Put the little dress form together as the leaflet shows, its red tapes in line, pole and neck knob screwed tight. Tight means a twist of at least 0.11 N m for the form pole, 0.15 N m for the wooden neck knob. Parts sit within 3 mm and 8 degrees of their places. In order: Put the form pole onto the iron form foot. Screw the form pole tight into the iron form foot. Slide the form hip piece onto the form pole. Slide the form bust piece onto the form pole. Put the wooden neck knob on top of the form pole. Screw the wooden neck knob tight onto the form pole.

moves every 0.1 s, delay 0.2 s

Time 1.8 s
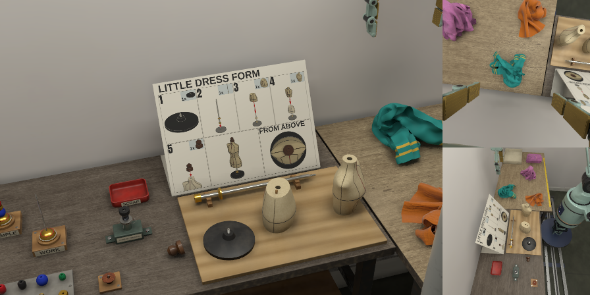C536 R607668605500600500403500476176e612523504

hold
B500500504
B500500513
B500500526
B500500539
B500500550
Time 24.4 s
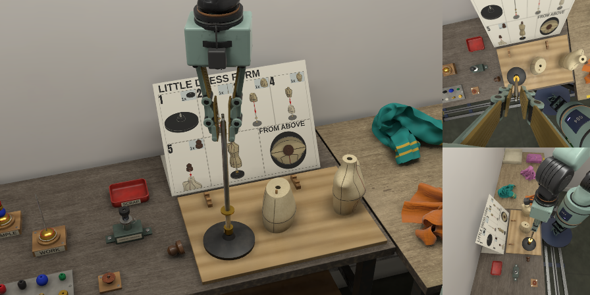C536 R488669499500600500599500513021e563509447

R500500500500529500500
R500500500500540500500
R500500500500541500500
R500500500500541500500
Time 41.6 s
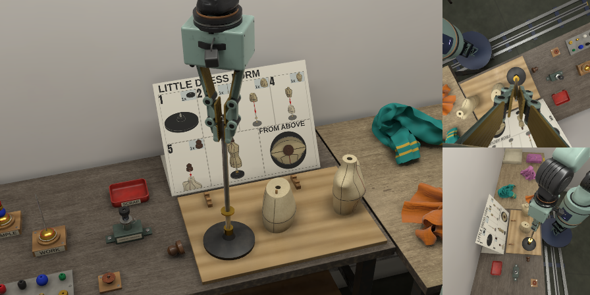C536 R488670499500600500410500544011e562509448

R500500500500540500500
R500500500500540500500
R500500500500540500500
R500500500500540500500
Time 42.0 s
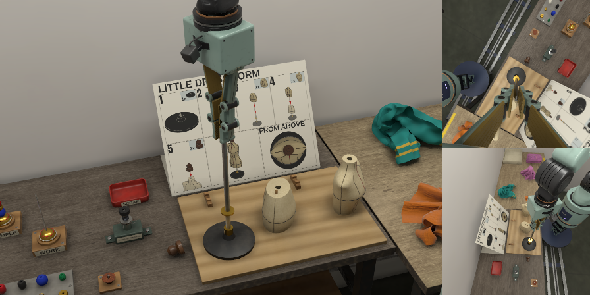C536 R488670499500600500453500588011e562509448

R501500500500540500500
R501500500500540500500
R500500500500540500500
R500500500500533500500
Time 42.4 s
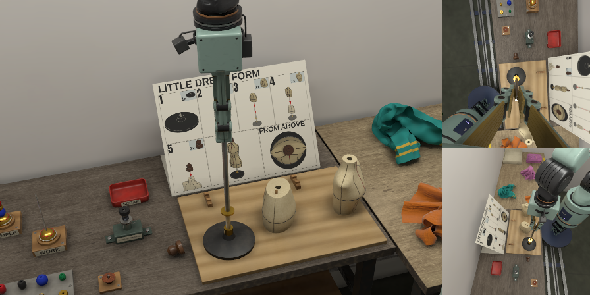C536 R488670499500600500512500599011e562509448

R500500500500517500500
hold
hold
R500500500500482500511
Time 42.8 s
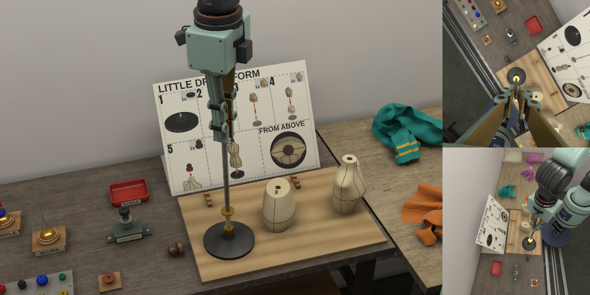C536 R488670499500600500542500591011e562509448

R500500500500465500500
R500500500500460500500
R500500500500460500500
R500500500500459500500
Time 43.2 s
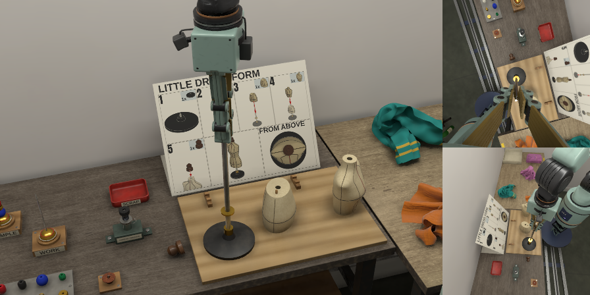C536 R488670499500600500502500600022e562509448

R500500500500459500500
R500500500500460500500
R500500500500460500500
R500500500500460500500
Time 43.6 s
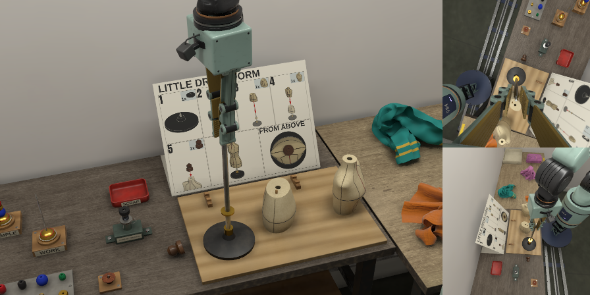C536 R488670499500600500443500582022e562509448

R500500500500460500500
R500500500500460500500
R500500500500460500500
R500500500500459500500
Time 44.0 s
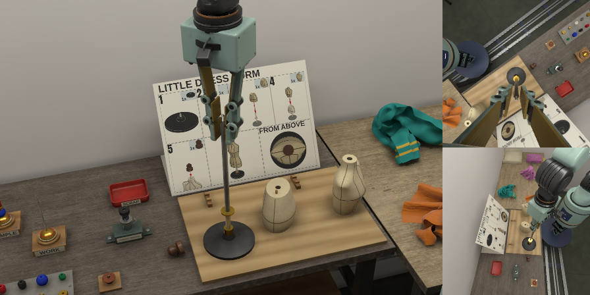C536 R488670499500600500406500534022e562509448

R500500500500460500500
R500500500501460500500
R500500500501460500500
R500500500500460500500
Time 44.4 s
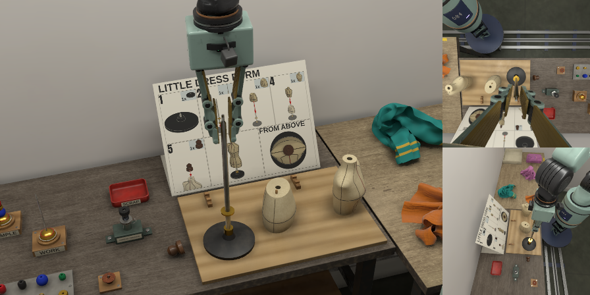C536 R488670499500600500404500473022e562509447

R500500501500459500500
R500500500500460500500
R500500499500460500500
R500500500500460500500
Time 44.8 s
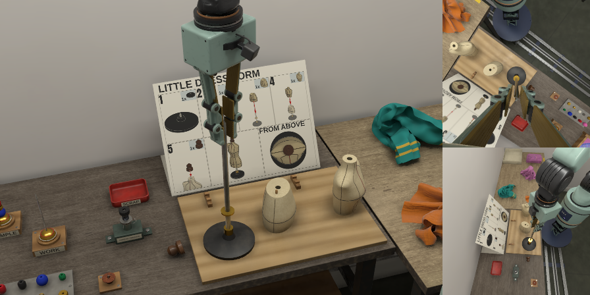C536 R488670499500600500437500422022e563509447

R500500500500460500500
R500500500500460500500
R500500500500460500500
R500500500500460500500
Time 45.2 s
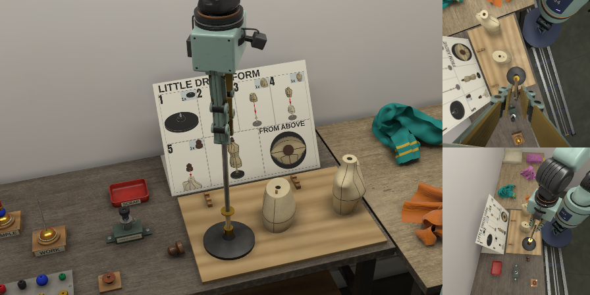C536 R488670499499600500502500400022e563509447

R500500500501460500500
R500500501501460500500
R500500500500460500500
R500500500500460500500
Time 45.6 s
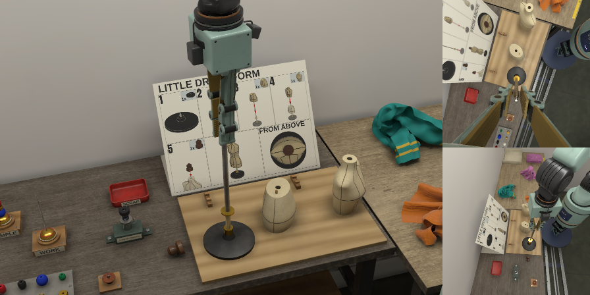C536 R488670499499600500553501415022e563509447

R500500500500460500500
R500500500500460500500
R500500500500460500500
R500500500500459500500
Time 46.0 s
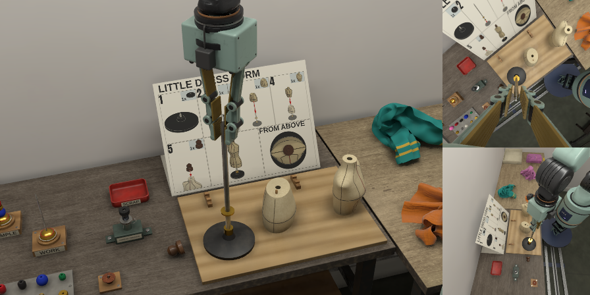C536 R488670499499600500592500461022e563509447

R500500500500460500500
R500500501500470500478
R500500500500501500500
R501500500500529500500
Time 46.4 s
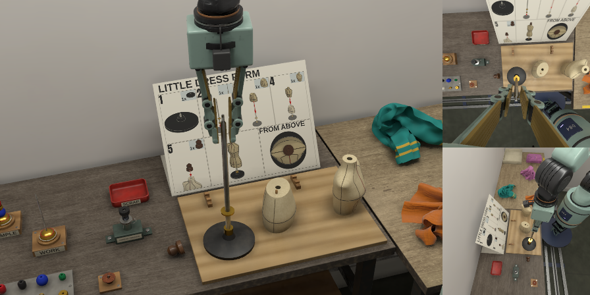C536 R488670499500600499599500516022e562509448

R500500500500540500500
R500500500500541500500
R500500500500540500500
R500500500500540500500
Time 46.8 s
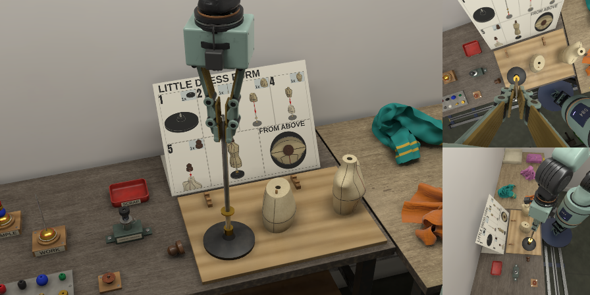C536 R488670499499600500594500465011e563509448

R500500500500540500500
R500500500500540500500
R500500500500541500500
R500500500500541500500
